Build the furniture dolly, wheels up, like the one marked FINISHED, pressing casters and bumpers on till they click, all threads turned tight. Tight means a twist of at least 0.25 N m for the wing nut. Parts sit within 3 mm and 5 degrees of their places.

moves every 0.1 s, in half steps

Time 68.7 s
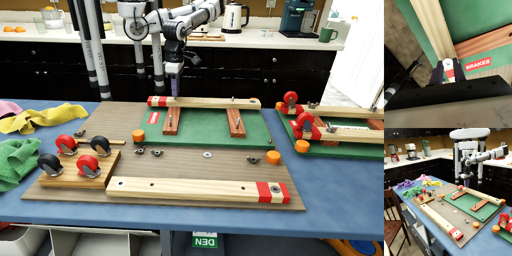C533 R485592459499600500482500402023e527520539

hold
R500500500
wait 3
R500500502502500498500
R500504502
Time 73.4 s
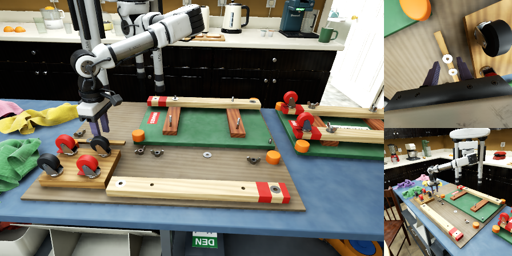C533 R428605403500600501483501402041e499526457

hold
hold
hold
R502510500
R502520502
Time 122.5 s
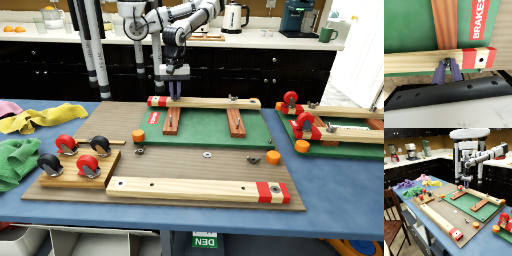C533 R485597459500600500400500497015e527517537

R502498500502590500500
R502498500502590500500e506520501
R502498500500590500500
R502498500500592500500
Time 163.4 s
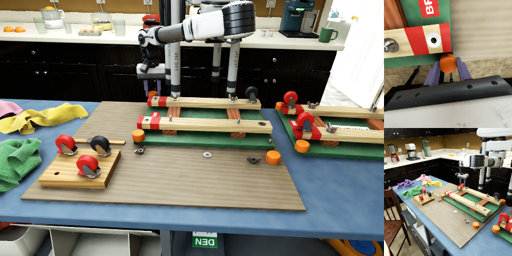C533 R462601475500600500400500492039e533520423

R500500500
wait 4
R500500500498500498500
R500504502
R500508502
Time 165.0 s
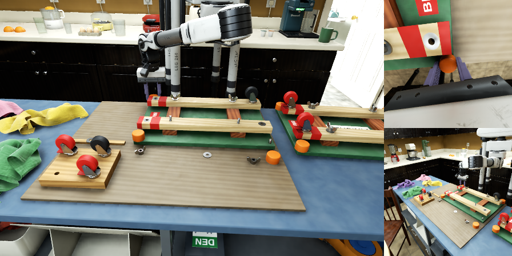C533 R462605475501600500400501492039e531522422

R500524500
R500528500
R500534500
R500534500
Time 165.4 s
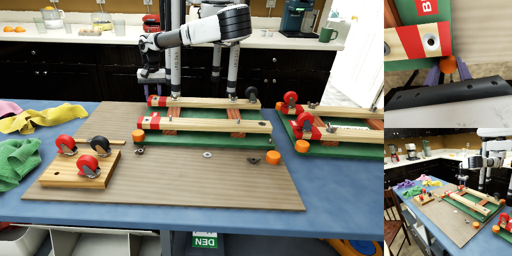C533 R462607475500600499400500492039e530523422

hold
R500526500
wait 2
R500518500
R500510500
R500502500
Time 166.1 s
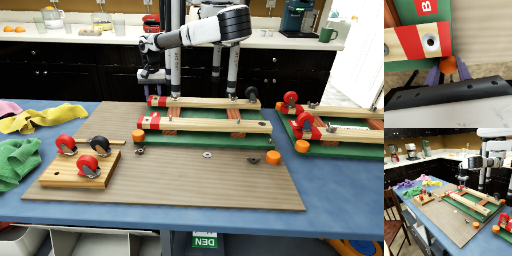C533 R462607475500600499400500492038e530523422

R500496500
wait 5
R500496500500500500516
hold
hold
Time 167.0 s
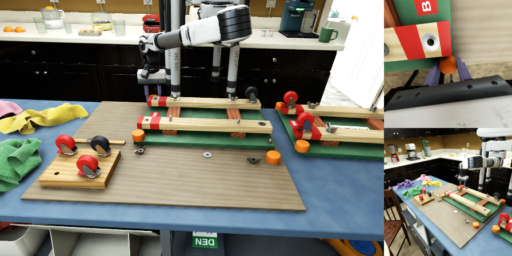C533 R462607475500600499400500492038e530523422

hold
hold
hold
hold
hold
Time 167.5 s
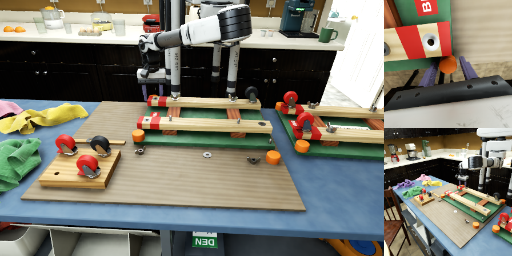C533 R462606475500600499400500492054e531523422

R500486500
R500466500
R500438500
R503418496
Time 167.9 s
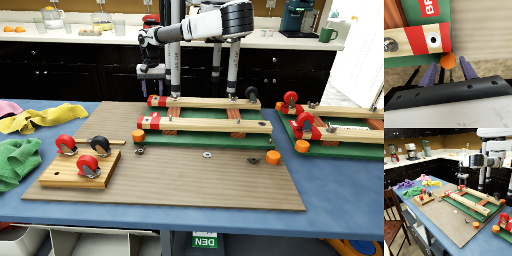C533 R462599475500600499400500492054e532519423

R516420478
R531436457500502498500
R549464435502504498500e600504519
R562486419500506500500e620520524
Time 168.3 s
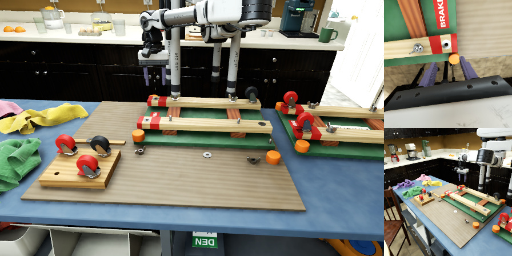C533 R467586467501600499400501494054e548514427

R570498410500506500500
R572500410500508500500
R573500415
R574500417500506498500
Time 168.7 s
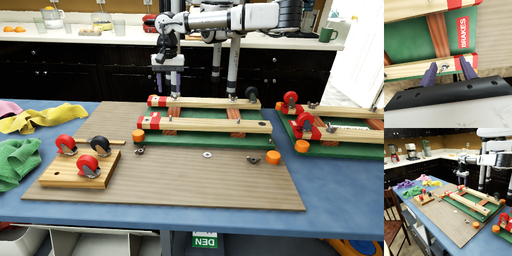C533 R482585448500600500400500499054e572519436

R576500417498506498500
R578500418498506500500e574520553
R580500420500506500500e567522552
R582500422500506500500e557518550
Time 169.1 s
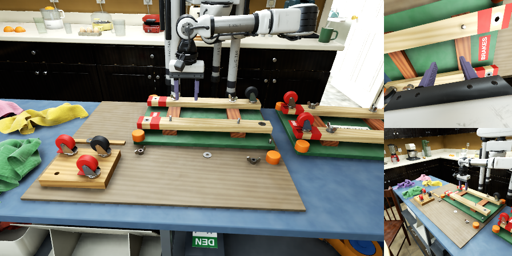C533 R499585431500600500400500503054e588523447

R581502424498506498500e547516544
R583502425498506498500
R587500427500506500500
R587500429502506500500
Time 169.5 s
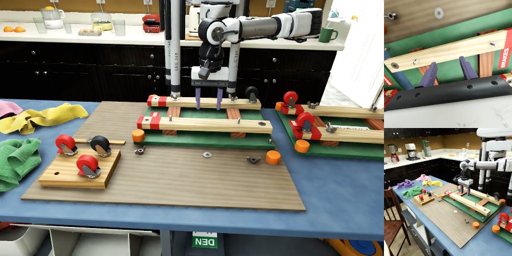C533 R514585417500600500400500507054e598526456

R588500431500506500500
R588500431500506500500
R590500434500506500500
R592500434500508498500
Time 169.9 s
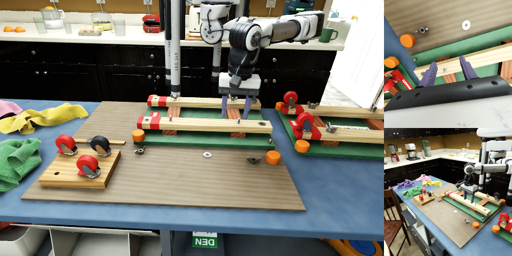C533 R533585402499600501401499511054e602528462

R594500436498506498500
R591502438498504500500
R586514445500504500500
R575528454500506500500
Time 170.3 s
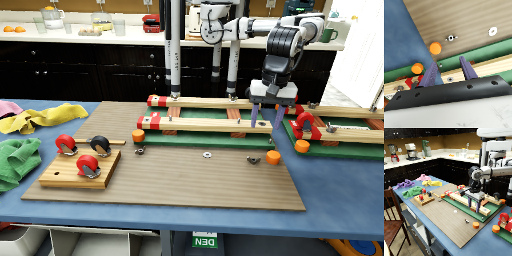C533 R555586387499600501401499516054e604530464

R550554470
R527574484498502498500e504544501
R511566494
R502542498
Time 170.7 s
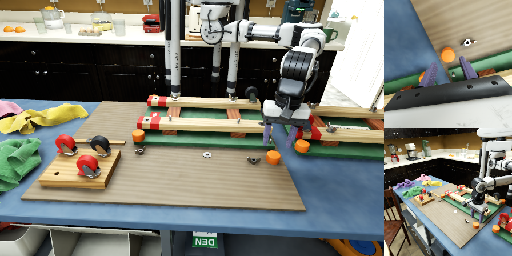C533 R562599383500600501402500518054e604538463

R500518500
hold
hold
R498500500
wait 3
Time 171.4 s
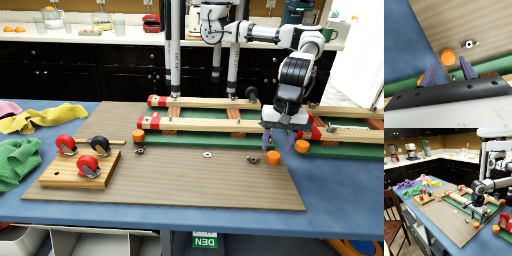C533 R562602383500600500402500518054e604539463

R500508500500500502500
R500518502
R500530500502500502500
R500536500
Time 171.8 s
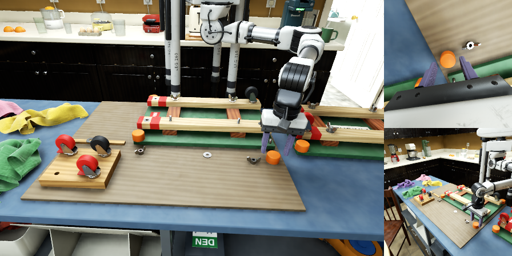C533 R562606383499600501402498518054e604541464

R500534500
R500524500
R500510500
hold
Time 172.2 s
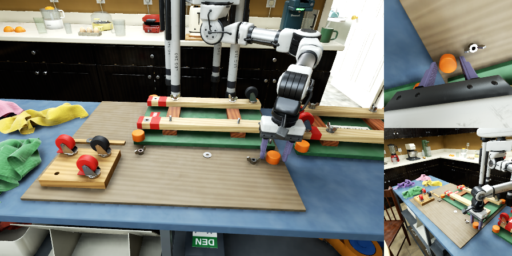C533 R562610383499600501402499518054e604543463

R500500500
R500500500500500500460
R500500500500500500460
R500500500500500500460
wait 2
R500500500500500500460
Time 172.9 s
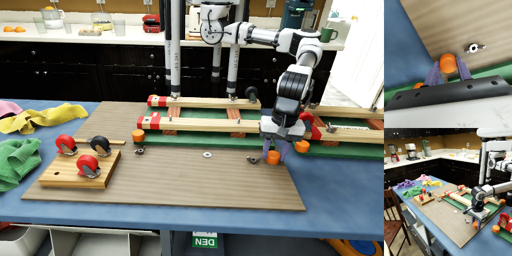C533 R562610383499600501402499518039e604543463

R500500500500500500490
R500500500500500500490
R500500500500500500490
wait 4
R501482506500498500500
R502460514500494500500
R503434531498486500500
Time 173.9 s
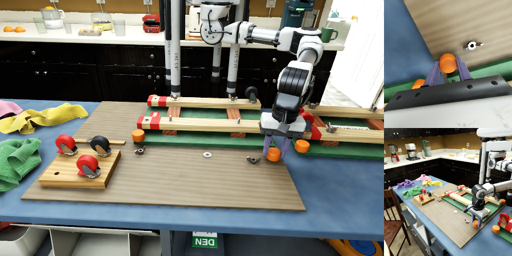C533 R562606384499600501401499516039e605541465

R507420546500480500500
R509428558502474500500
R508454560502472502500
R507502546502478502500
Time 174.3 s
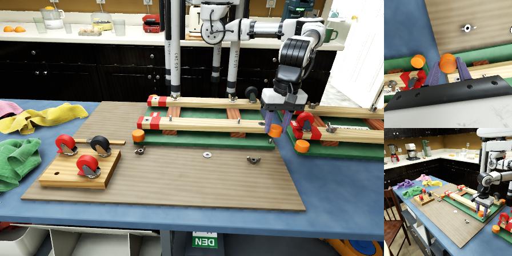C533 R564593395498600500400498499039e610534475

R504538527502486500500
R502548512
R499536504
R500518500
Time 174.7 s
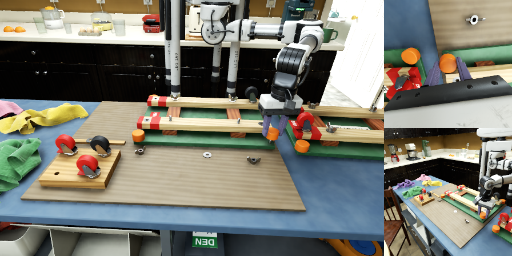C533 R564600399498600501400498492039e611537477

hold
hold
R500500500
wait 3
R500500498498498502500
R500502498
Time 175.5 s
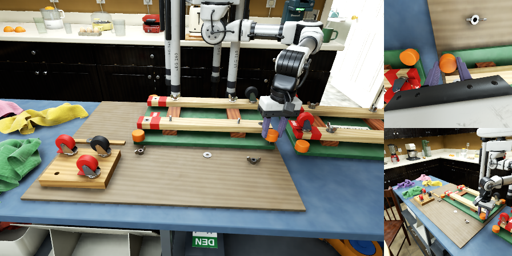C533 R564601399498600500400498492039e611537477

R500506500
R500510500
R500512500
R500512500
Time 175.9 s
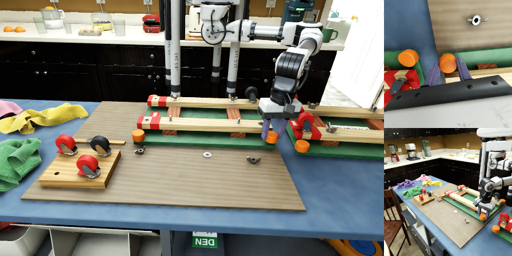C533 R564603399498600500400498492039e611538478

hold
hold
hold
R500508500
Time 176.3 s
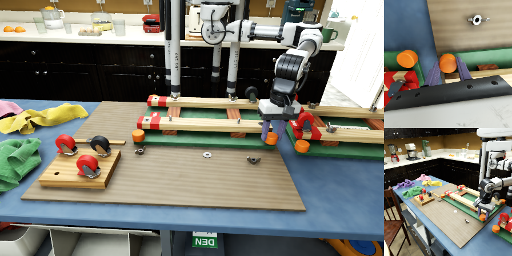C533 R564604399498600500400498492039e611539478

R500516500
R500522500
R500524500
R500530500
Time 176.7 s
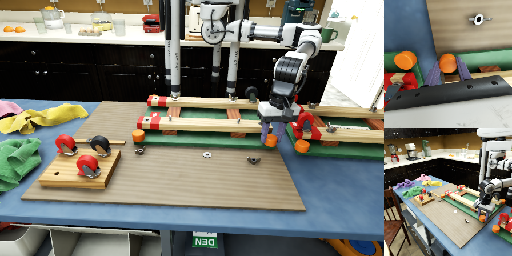C533 R564606399498600499400498492039e611540477

R500534500500500500500
R500536500
hold
hold
R500524500e500516500
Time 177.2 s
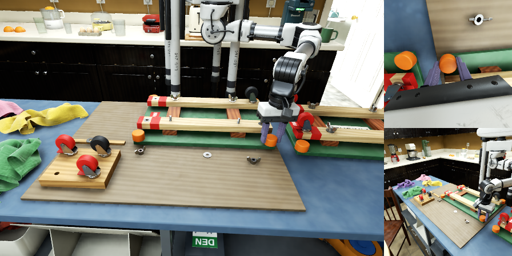C533 R564606399498600498400498492039e611540478

R500514500e502514498
R500504500
R500496500
R500494500
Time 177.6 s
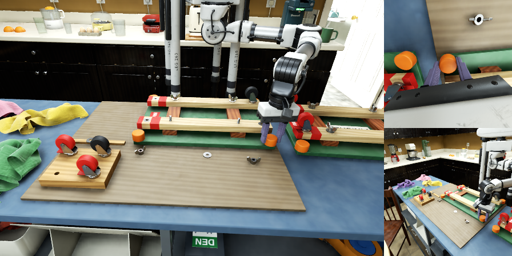C533 R564606399498600499400498492039e611541478

hold
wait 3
R500494500502500500516
hold
hold
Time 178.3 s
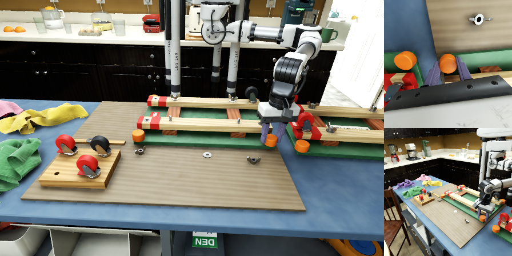C533 R564606399498600500400498492039e611541478

hold
hold
hold
hold
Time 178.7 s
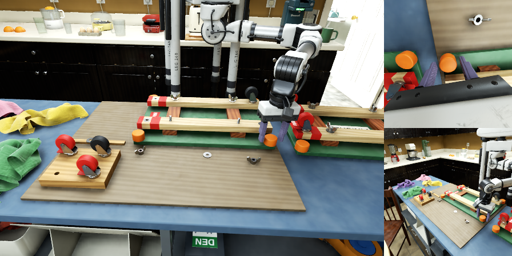C533 R564605399498600500400498492055e611540478

hold
hold
R500490500
R500476500
R498454500
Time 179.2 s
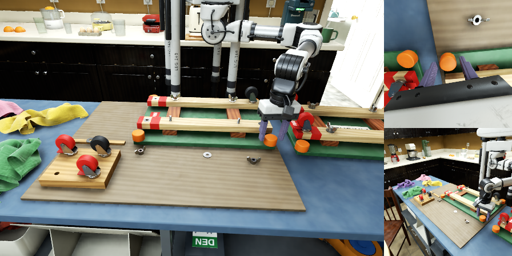C533 R564603399498600500400498492055e611539478

R492444499
R474456496
R453478492500500500486
R427494486
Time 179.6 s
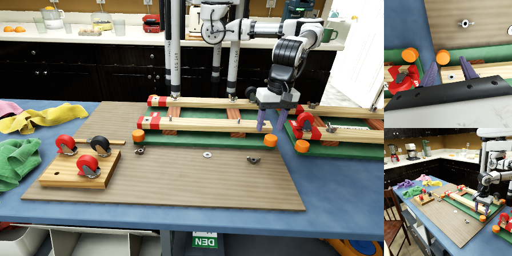C533 R559594398498600500400498492055e610534475

R408500481
R400502479
R398504477
R398506477
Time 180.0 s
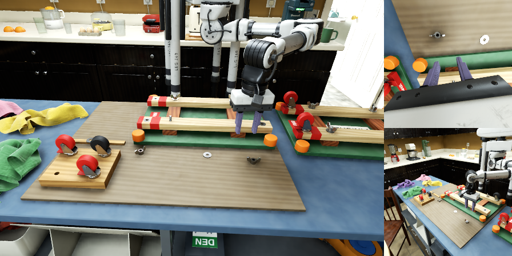C533 R542594394498600500400498492041e602534460

R400506479
R404510480500498498500
R412518483e441514438
R433538487
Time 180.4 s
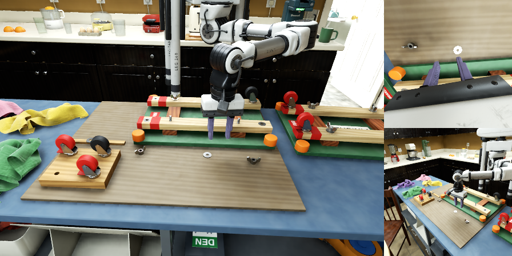C533 R518597390500600501400500491041e590535446

R457554491
R481550495
R494534497
R500518500
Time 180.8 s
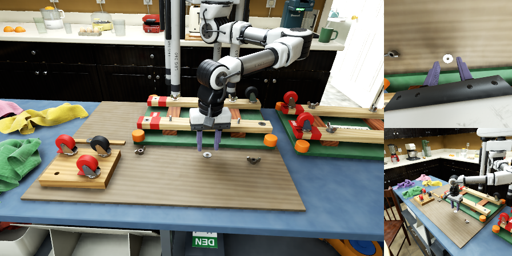C533 R513606388499600501400499491041e586540442

hold
hold
hold
hold
R500510502500502500500
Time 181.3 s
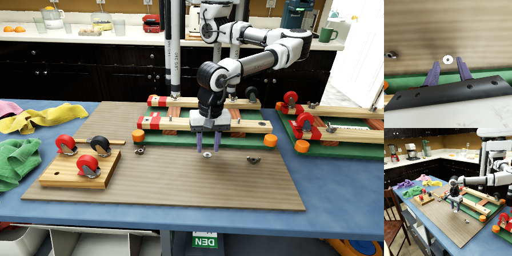C533 R513607388499600500400499491041e586540442

R502520502
R502526502500502500500
R500524500
R500514500
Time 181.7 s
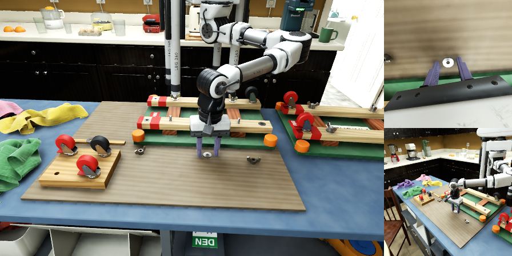C533 R513612389499600500400499492041e586542442

R500504500
R500502500500500500460
hold
hold
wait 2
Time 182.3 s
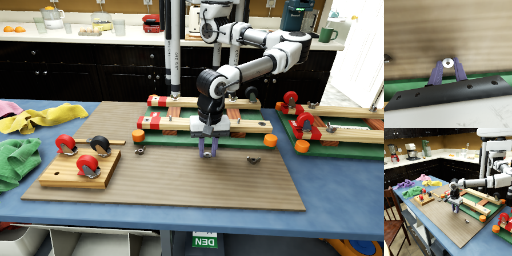C533 R513612389499600500400499492024e586543442

hold
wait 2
R500486500
R504470503
R514446512
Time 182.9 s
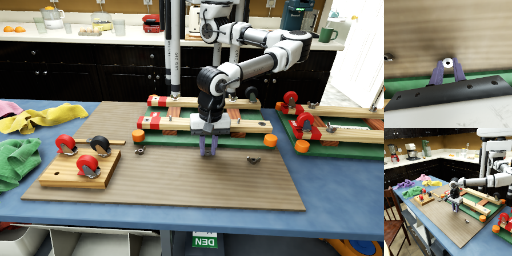C533 R513609389499600500400499492023e586541443

R526432525
R544430542
R560440556
R568444564
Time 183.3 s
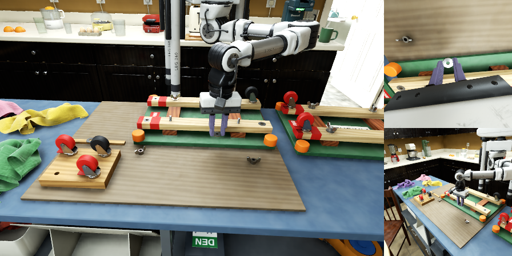C533 R522596397499600500400499492023e595533452

R570444564
R567450562e552482579
R561464559
R547498544
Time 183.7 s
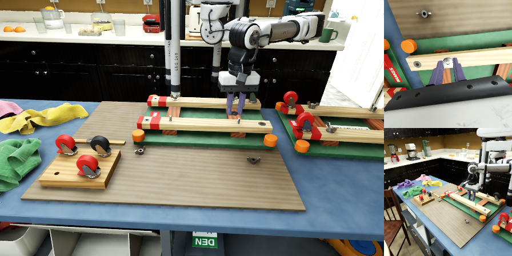C533 R536585410499600500400499492023e606529469

R534528530
R518540515
R505532505
R500518500
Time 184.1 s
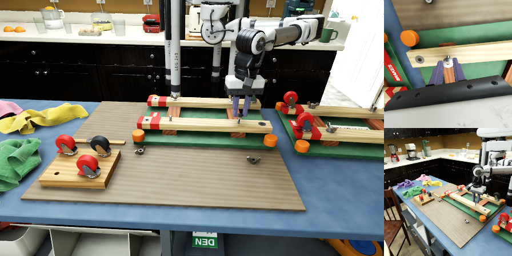C533 R540592414499600500400499492023e609532474

hold
hold
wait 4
R500502500
R500504500500500502500
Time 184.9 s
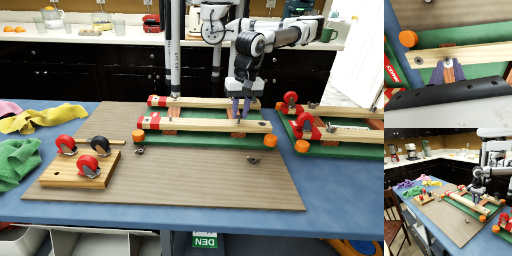C533 R540593414499600500400499492023e609532474

R500510500
R500518500
R500522500
R500522500
